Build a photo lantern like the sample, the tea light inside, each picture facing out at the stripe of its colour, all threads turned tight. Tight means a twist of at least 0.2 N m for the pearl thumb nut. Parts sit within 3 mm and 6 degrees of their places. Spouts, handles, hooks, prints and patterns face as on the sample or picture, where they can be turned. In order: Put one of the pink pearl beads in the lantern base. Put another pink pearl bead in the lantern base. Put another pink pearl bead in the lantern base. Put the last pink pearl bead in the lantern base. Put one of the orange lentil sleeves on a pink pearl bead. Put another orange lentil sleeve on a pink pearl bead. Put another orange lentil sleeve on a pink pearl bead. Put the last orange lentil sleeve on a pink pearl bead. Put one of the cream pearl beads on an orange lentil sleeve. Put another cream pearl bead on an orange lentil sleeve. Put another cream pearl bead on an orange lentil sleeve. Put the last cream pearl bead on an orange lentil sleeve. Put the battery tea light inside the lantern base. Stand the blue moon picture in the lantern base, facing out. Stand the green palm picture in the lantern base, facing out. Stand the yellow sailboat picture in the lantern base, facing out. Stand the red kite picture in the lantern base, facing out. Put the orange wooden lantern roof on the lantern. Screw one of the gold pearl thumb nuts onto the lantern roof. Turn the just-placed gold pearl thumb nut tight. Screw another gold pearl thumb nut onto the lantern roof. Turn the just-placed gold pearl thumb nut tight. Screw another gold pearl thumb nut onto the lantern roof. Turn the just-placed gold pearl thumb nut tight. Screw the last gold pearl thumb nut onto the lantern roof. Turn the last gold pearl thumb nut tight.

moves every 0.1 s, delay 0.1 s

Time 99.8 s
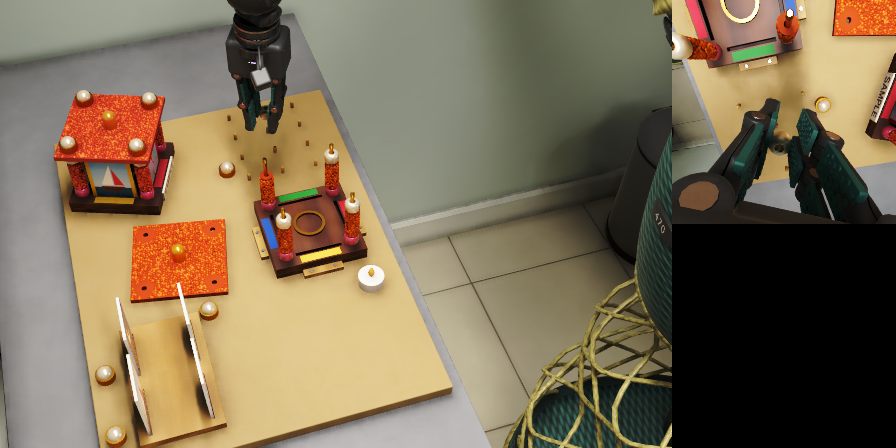C549 R472729503499600500402499518021e551618576

R501469452e492482471
R501474459e493485475
R501483473e496491483
R501491486e498496492
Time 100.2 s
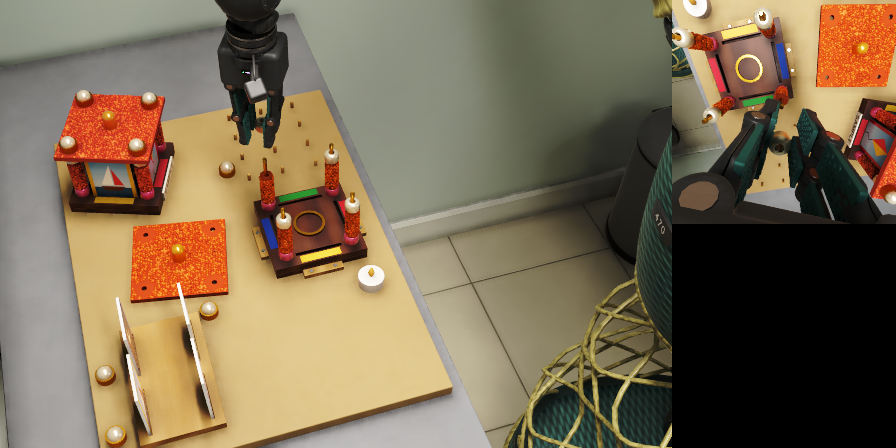C549 R473716482500600500402500518021e547609563

R500496495
hold
hold
R501514500
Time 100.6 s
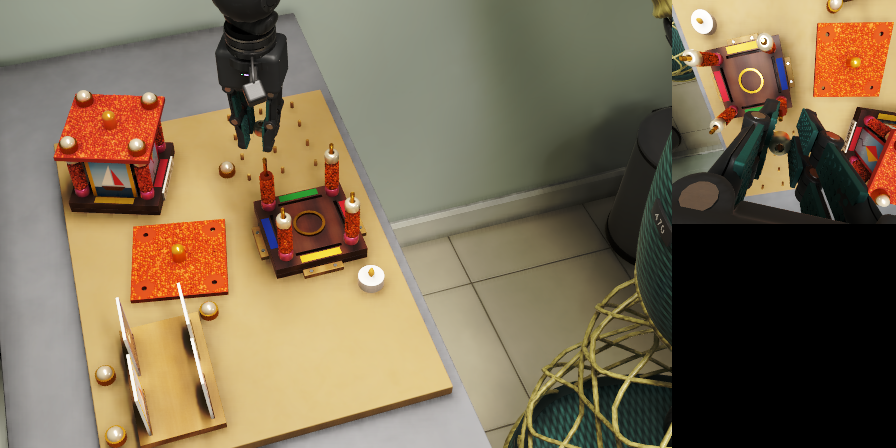C549 R473714479500600499402500518021e547608561

R501526500
R500528500
R500521500
R501514500
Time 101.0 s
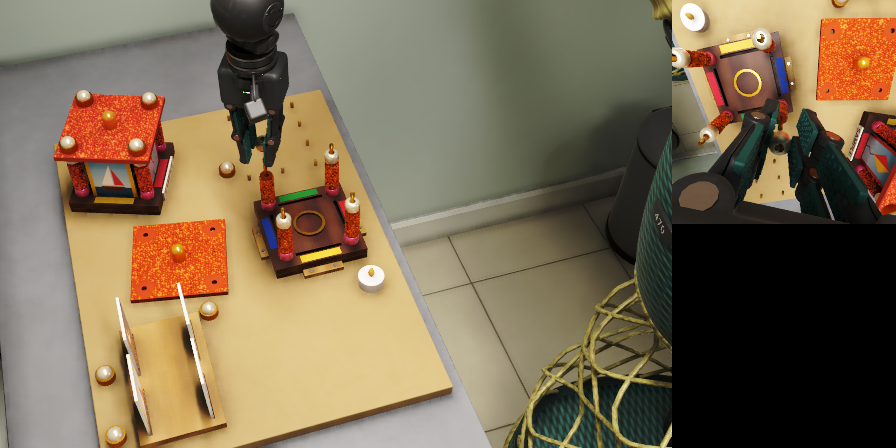C549 R473722479500600499402500518021e544610559

R501511500e495506501
R500514500
R500519500
R500518499
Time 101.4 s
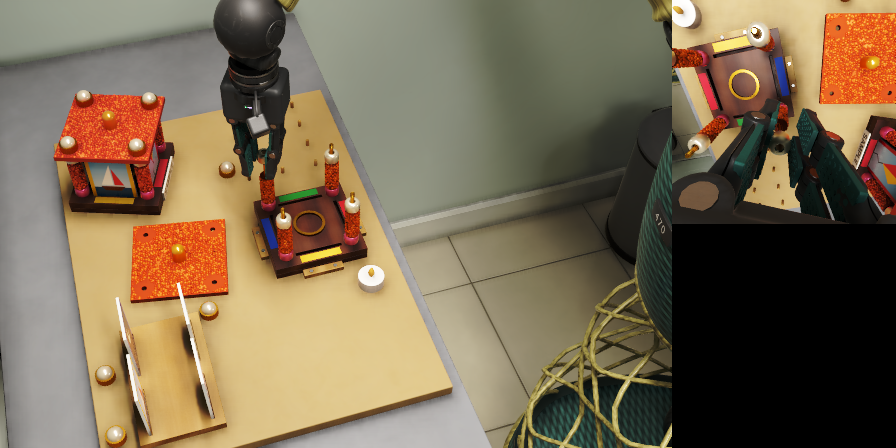C549 R473729479500600499402500518021e541613559

R501513499
R501506499
hold
hold
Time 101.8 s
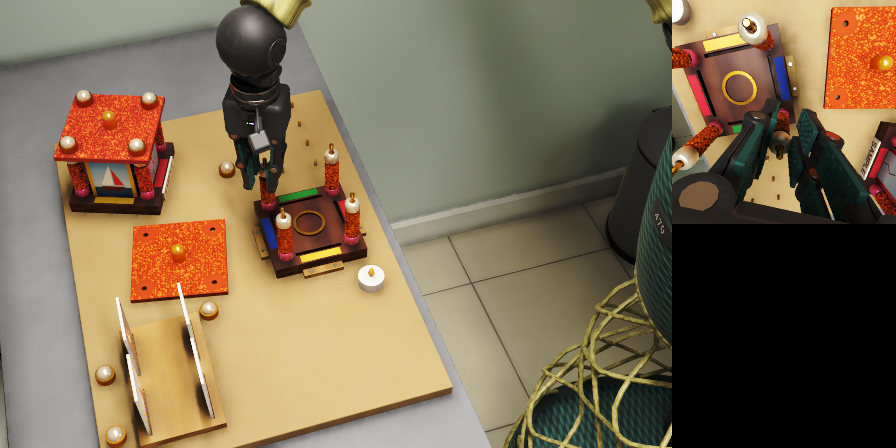C549 R473735479500600499402500518021e539614558

R500500500500500500525
hold
hold
hold
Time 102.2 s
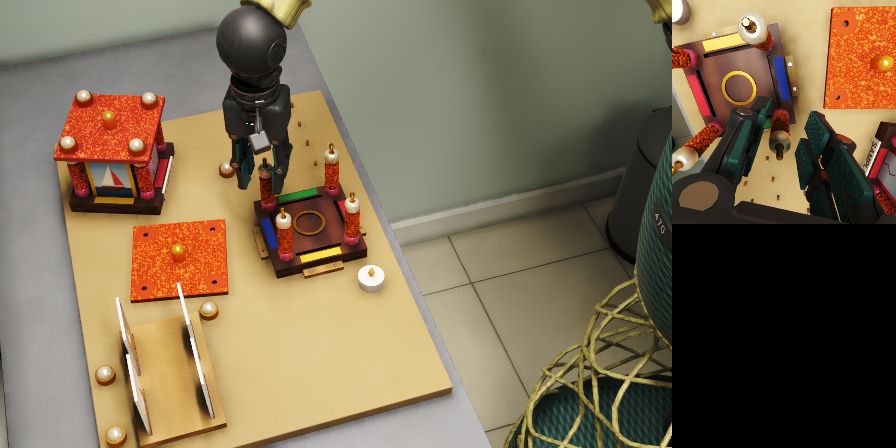C549 R473735479500600499402500518045e539614558

R500499499
R500497499
R500494499
R501484499
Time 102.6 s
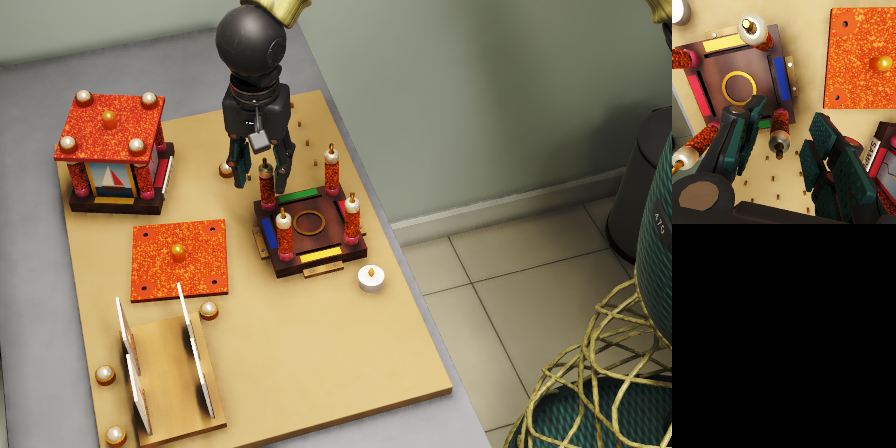C549 R473734478500600499402500518046e539614558

R503474498e510492505
R514473490500501500500e512488502
R528478480500503500500e513483495
R540486471501504500500e512479487
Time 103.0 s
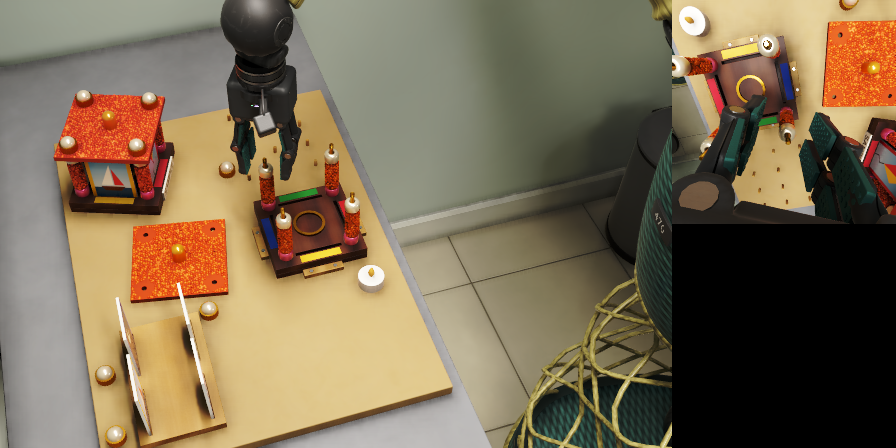C549 R477724476499600499402500519046e543611559

R548492466501504500500
R552499464500504499500
R552504465500505499500e504481475
R548513467500505499500
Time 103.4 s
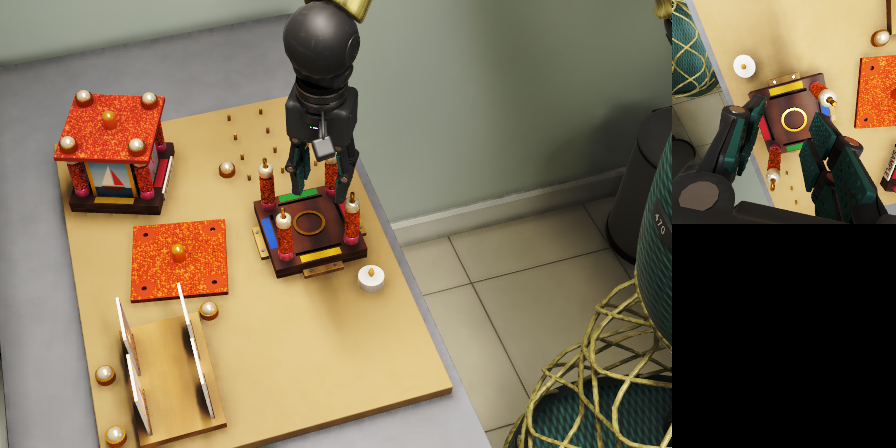C549 R498722461499600500403499525046e548601551

R541522471499504499500
R526534481
R512543491e478509473
R504549497e474516475
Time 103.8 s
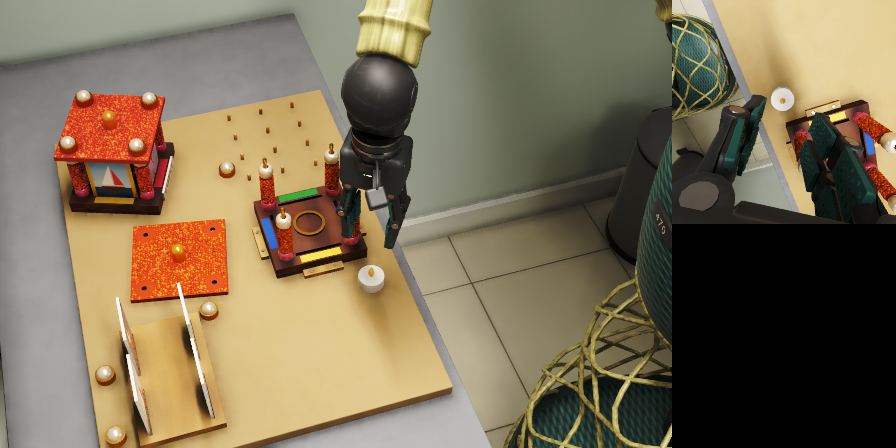C549 R512733451499600500405499530046e546596537

R501548499e475517476
R501534499e482513482
R501518500e490507490
Re497502496
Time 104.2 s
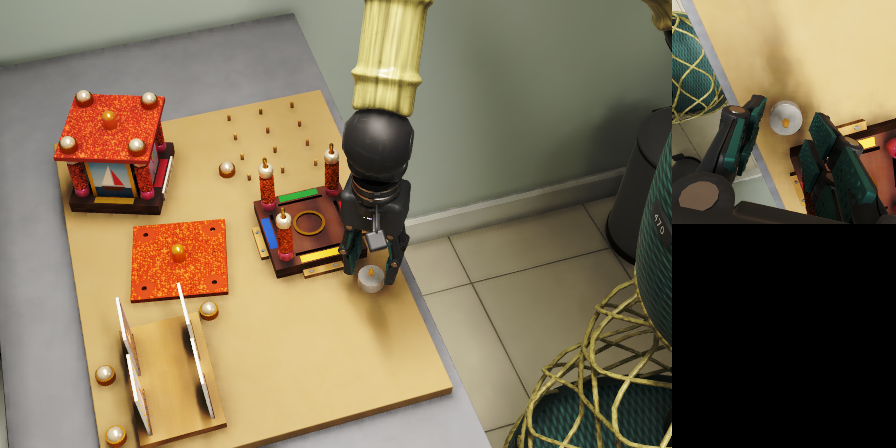C549 R513750451500600499405500530046e536602527

R500502501
R500500500
hold
R500500499
R499506500
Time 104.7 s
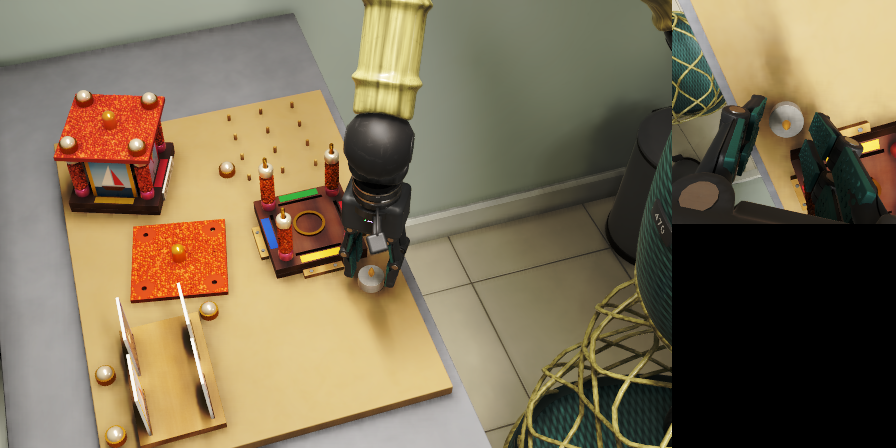C549 R513751451500600499405500530046e535602526

R498513500
R498515500
R499513500
hold
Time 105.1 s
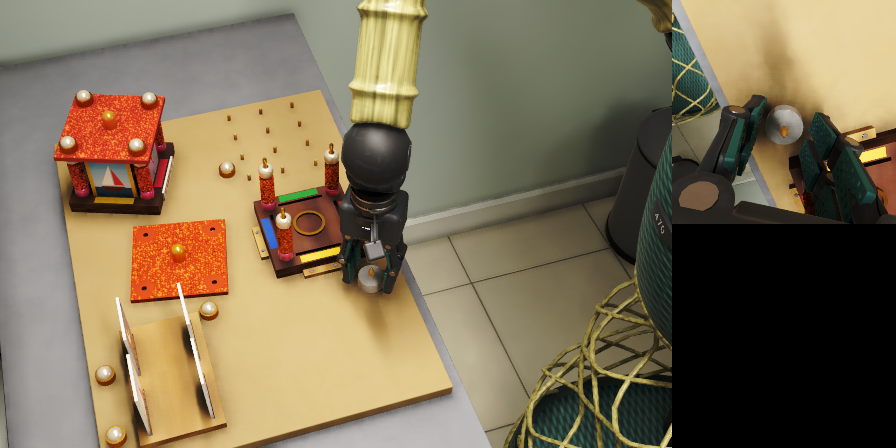C549 R512756451500600499405500530046e532604523

R501502500
hold
hold
R500499499500500500486
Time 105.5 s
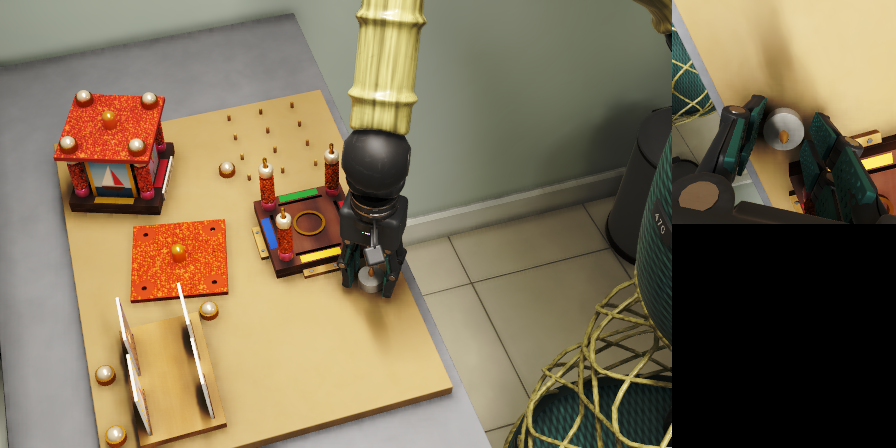C549 R512758451500600499405500530046e532605522

hold
R500500500
hold
R500500500
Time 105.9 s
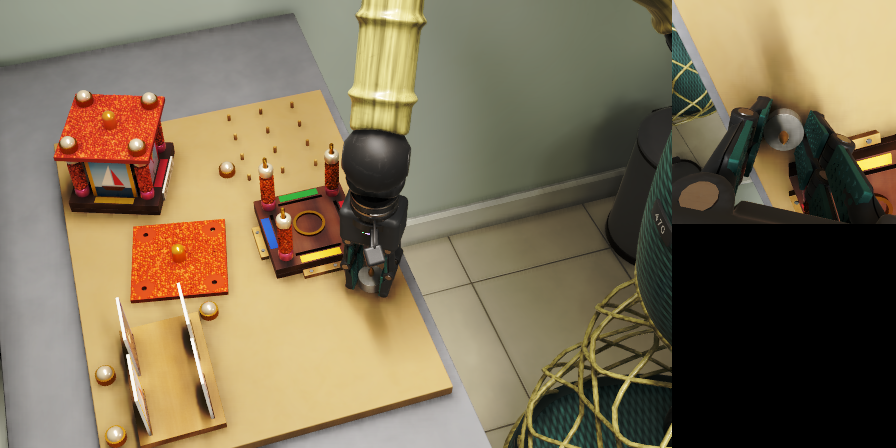C549 R512758451500600499405500530035e532605522

R500498500500500500495e500501503
R500494500e502499506
R500482500e509494512
R500467499e517488519
R500451499e525483527
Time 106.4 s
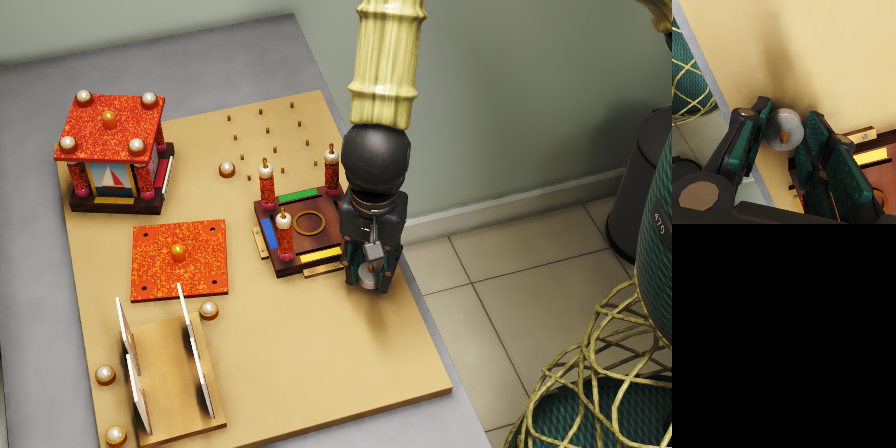C549 R512754451500600499405500530035e533604525

R500442500e529482531
R496444504e528486532
R490452509e523492531
R478467522e515502533
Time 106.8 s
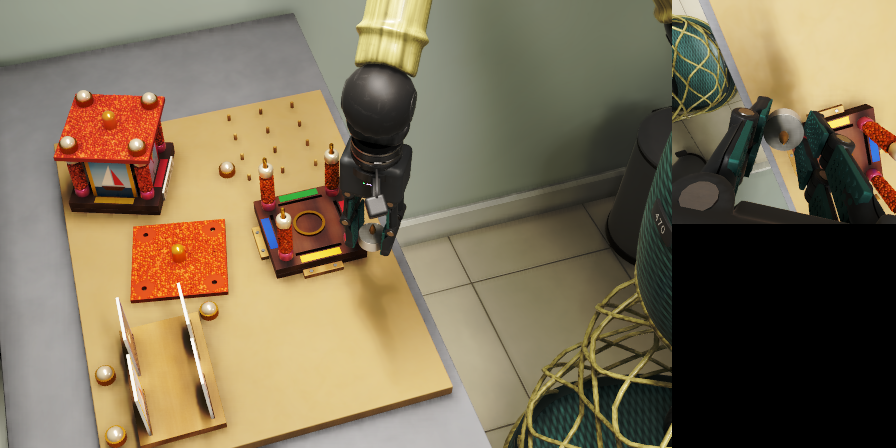C549 R512731451499600499405500530035e545596538

R465482534e508510535
R459499542e501518533
R460511541e496520526
R470526531e489519513
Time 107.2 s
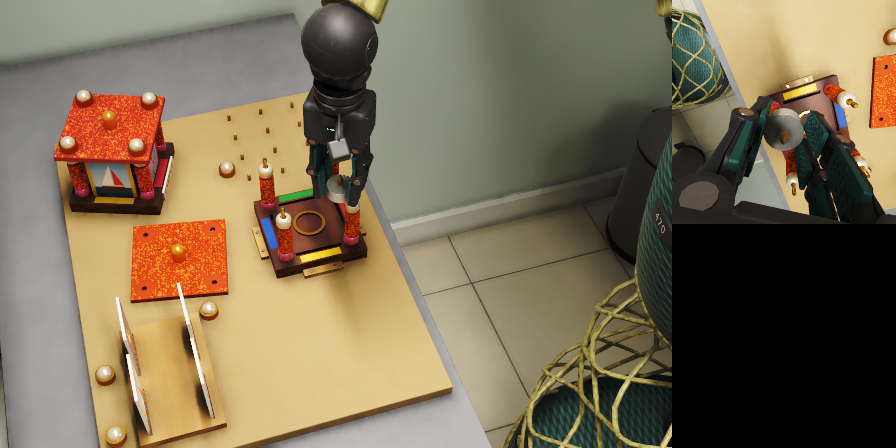C549 R499722465501600499405501530035e549600553

R482539518e483518501
R492547507e478517491
R498548502e477516487
R500536500e482511488
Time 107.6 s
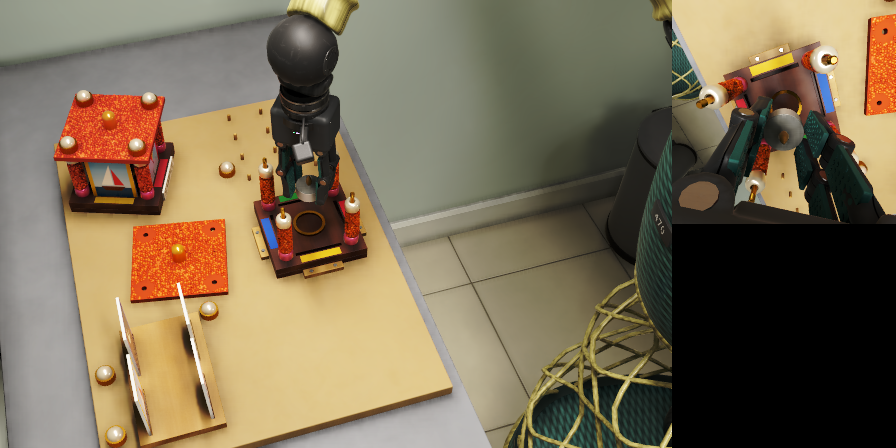C549 R490737474501600499405501530035e542609555

R501521500e490507493
R501508500e496503497
R501502499e499501499
Re500500499
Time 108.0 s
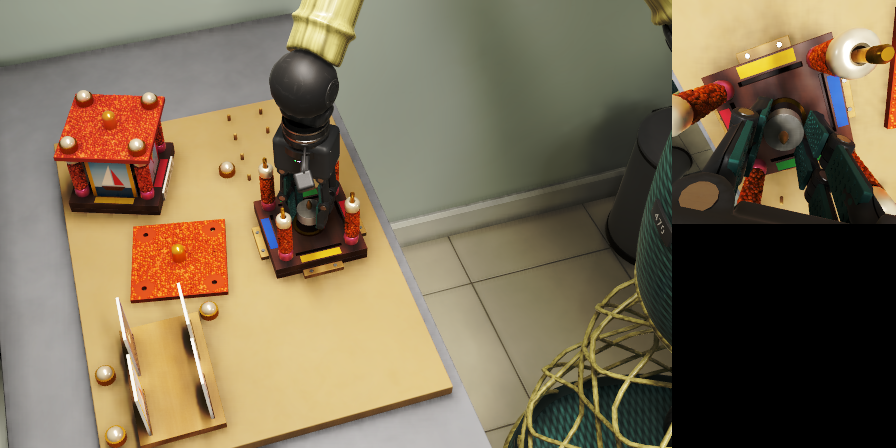C549 R490748474500600499405500530035e537612552

hold
R500500499
R500504499
R500509499
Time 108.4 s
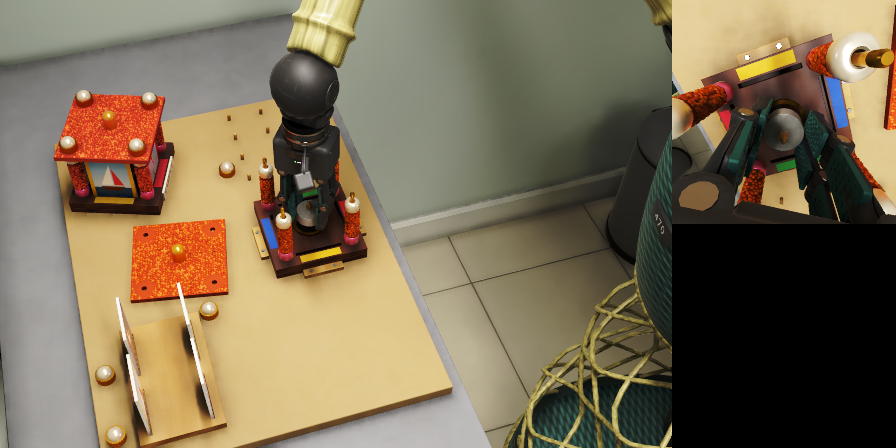C549 R490748474500600499405500530035e537612552

R499510500
R500507500
hold
hold
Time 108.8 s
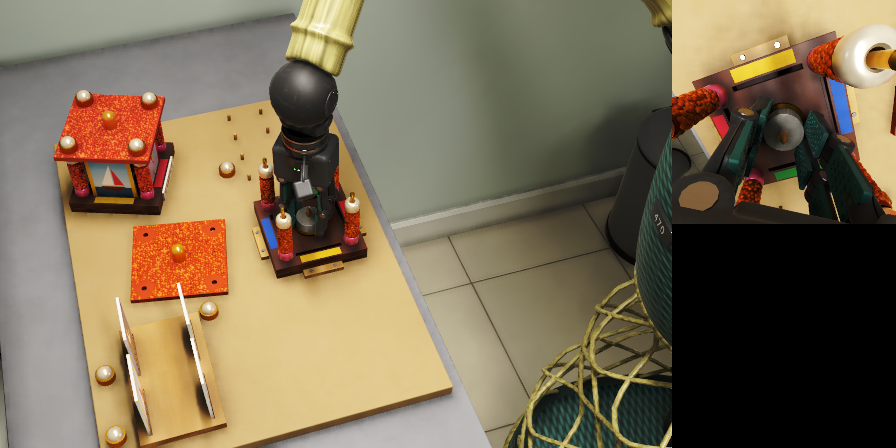C549 R489752474500600499405500530035e535613550

R500500499
hold
R500500500500500500514
R500500500
hold
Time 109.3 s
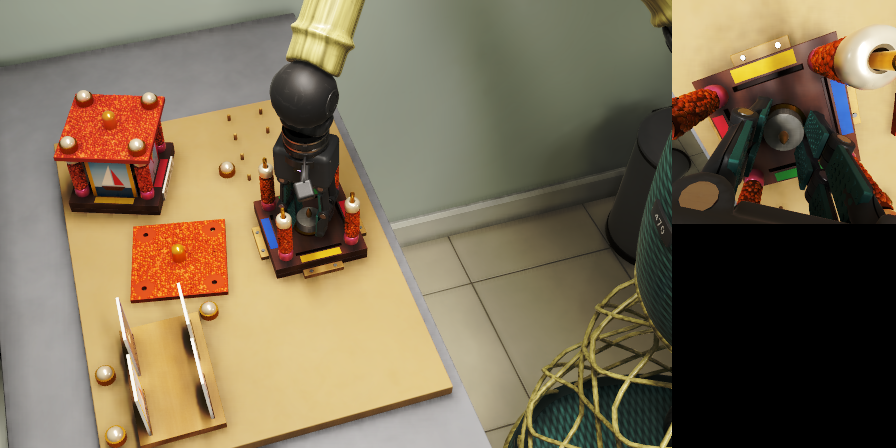C549 R489752474500600499405500530042e535613550

hold
hold
R500498500
R500493500
R500481499e509494507
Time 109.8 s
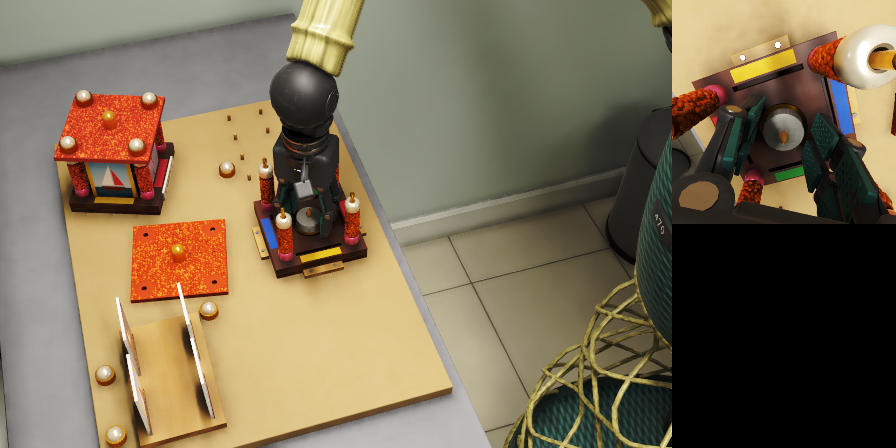C549 R489752474500600499405500530049e535613550

R500467499e515489511
R500454499e521484513
R497449497e522484511
R487457487501496500500e509491500
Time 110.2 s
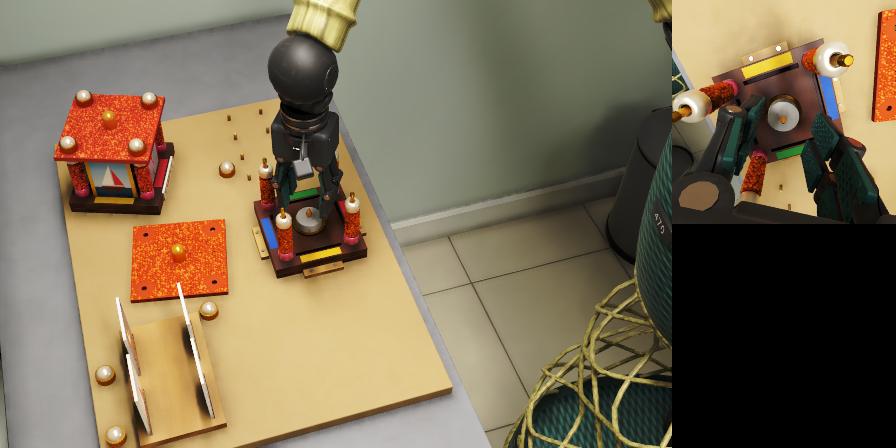C549 R489739474500600499405500530049e542609554

R475469475501492500500
R463484463500489499500
R456493457500487499500
R453499454500485500500e464519460
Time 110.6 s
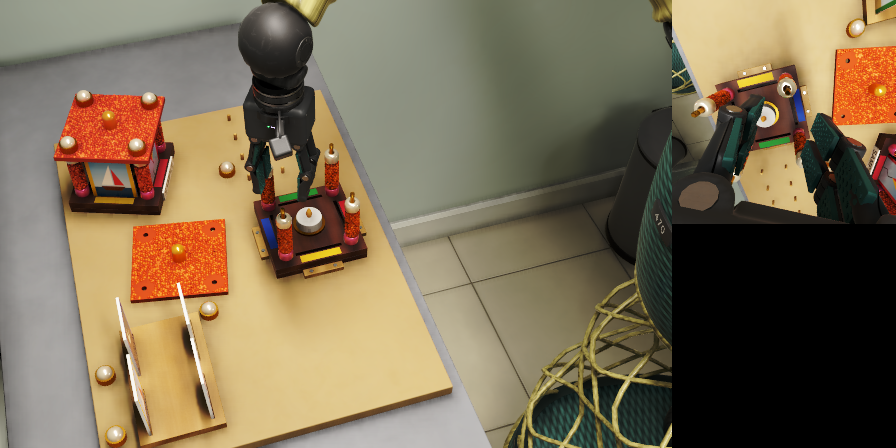C549 R480724464500600499402500520049e540607549

R453502453500485501500e464523459
R452504453500485501500e466525457
R452505452499485501500e468527455
R452506452499485501500e470529454
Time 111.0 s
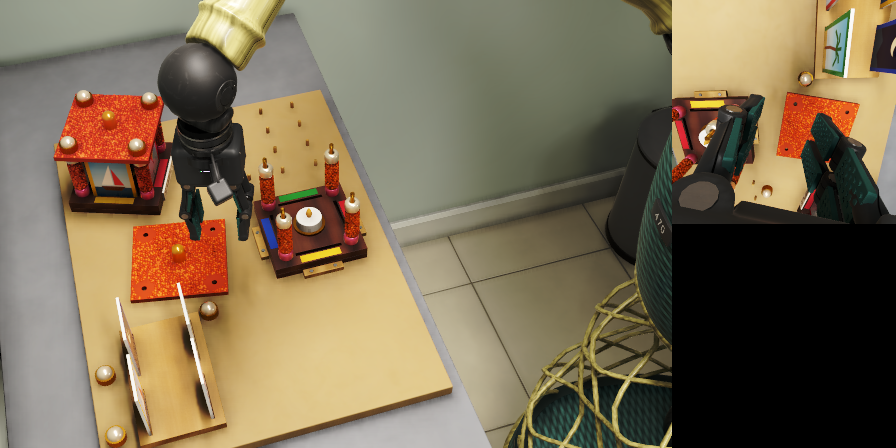C549 R459724445501600500400501498049e525616531

R453506453500486501500e473531453
R457509457500487501500
R463513462499489501500
R475513475499492502500
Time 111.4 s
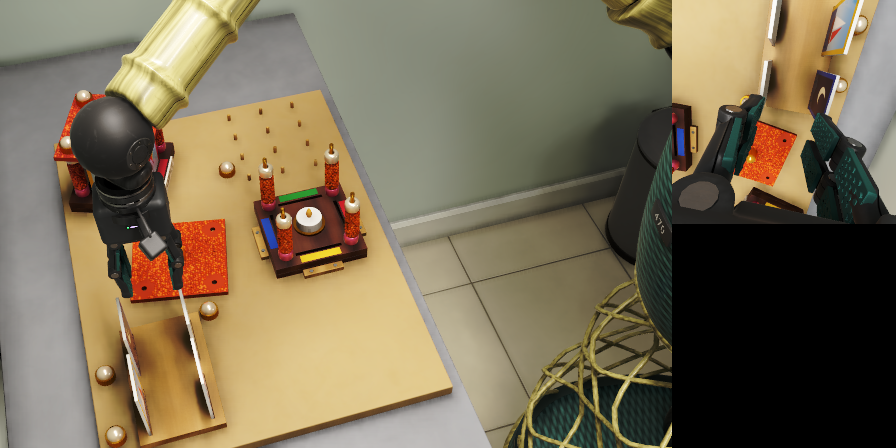C549 R440726425501600500403501477049e513630511

R487511487
R495506496500498501500
R499502499500499501500
hold
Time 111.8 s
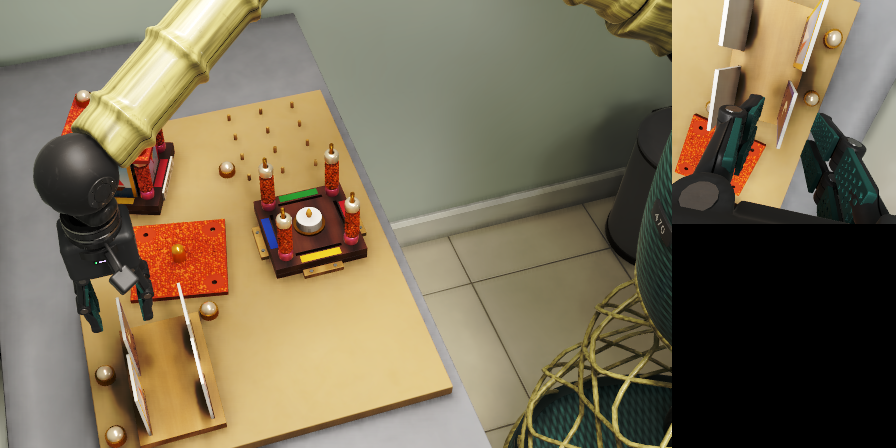C549 R433731418501600500405501470049e509637502

hold
R501500500
hold
R500501501
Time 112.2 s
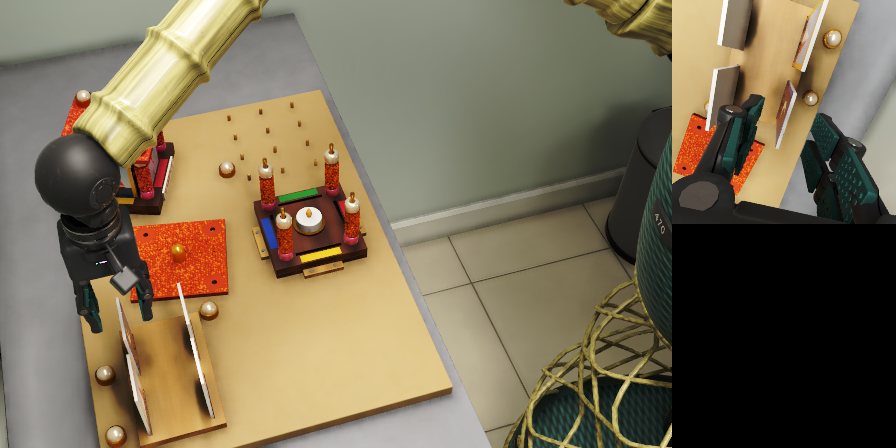C549 R433731418500600500405500470049e510636502

hold
hold
hold
R501511499500500500471
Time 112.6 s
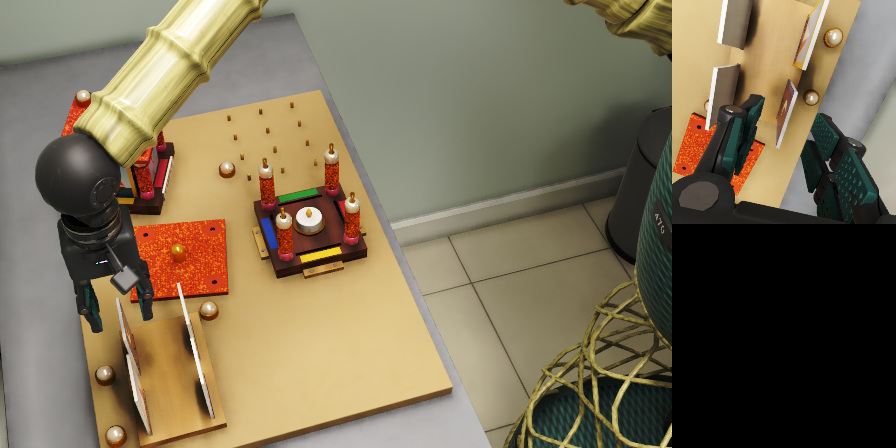C549 R432731418500600500405500470049e510636503

R502521500
R502526500e495513501
R501521499
R500513499
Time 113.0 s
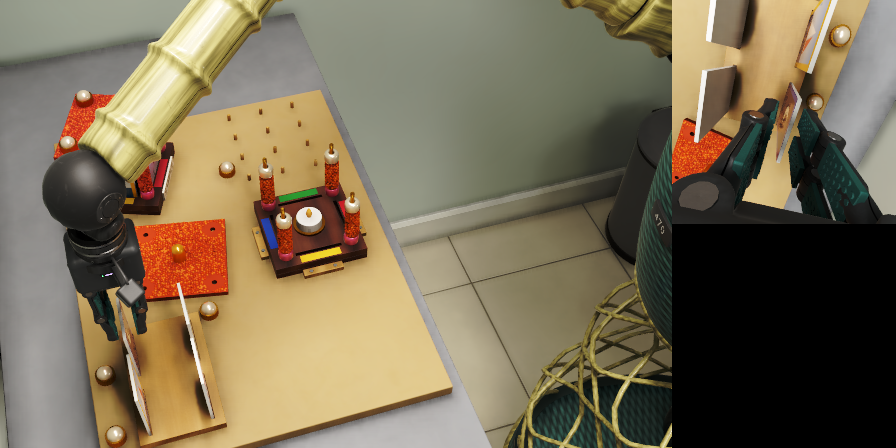C549 R433738418500600500405500470020e508640502

hold
hold
hold
hold
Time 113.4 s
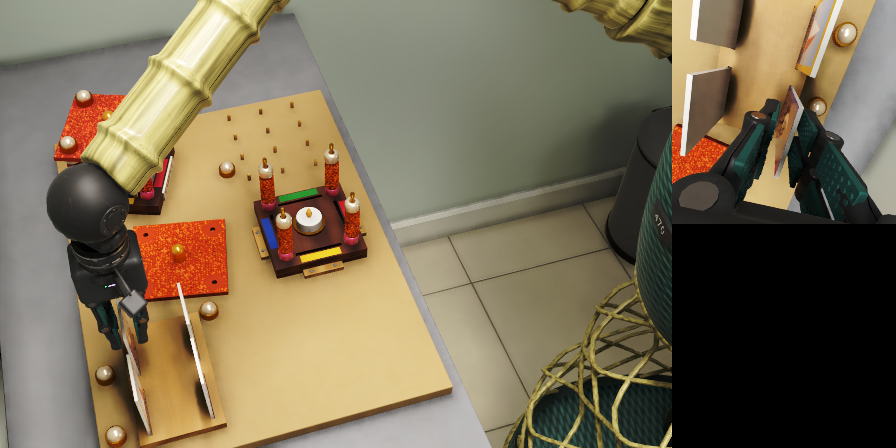C549 R433742418500600500405500470020e508641502

hold
hold
R500499500
hold
hold
R500499500500500500480
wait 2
